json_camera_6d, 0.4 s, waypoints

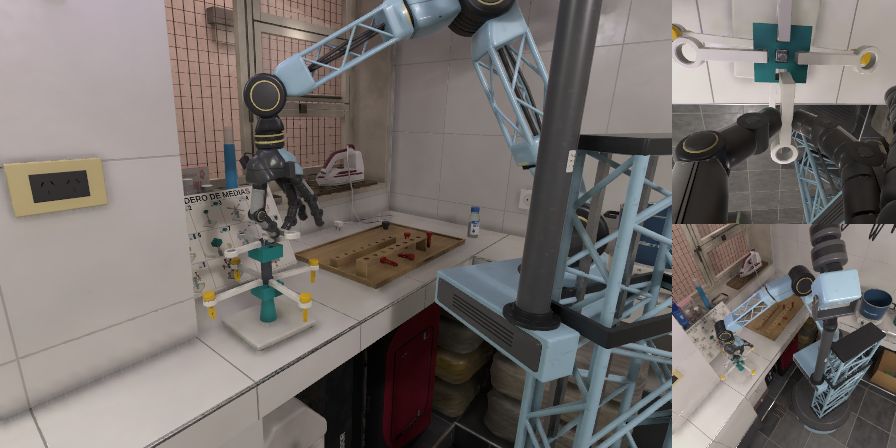R -126 8 855, 5 94 34, 68 -28 68, 5, tips 0 -13 175, 30 99 175, 0 15 177, -30 95 176. Base. Camera 503, 1 -96 -27
{"arm": {"position": [-0.126, 0.008, 0.855], "rotation": [-0.729, -0.198, 0.655, 0.683, -0.280, 0.675], "gripper": 0.005, "thumb": [0.000, -0.013, 0.175], "index": [0.030, 0.099, 0.175], "middle": [0.000, 0.015, 0.177], "ring": [-0.030, 0.095, 0.176]}, "base": [0.000, 0.000, 0.000]}

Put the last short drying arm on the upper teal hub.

{"arm": {"position": [-0.127, 0.021, 0.855], "rotation": [-0.723, -0.205, 0.660, 0.689, -0.285, 0.667], "gripper": 0.000, "thumb": [0.000, 0.002, 0.168], "index": [0.030, 0.098, 0.175], "middle": [0.000, -0.010, 0.165], "ring": [-0.030, 0.095, 0.176]}, "base": [0.000, 0.000, 0.000]}
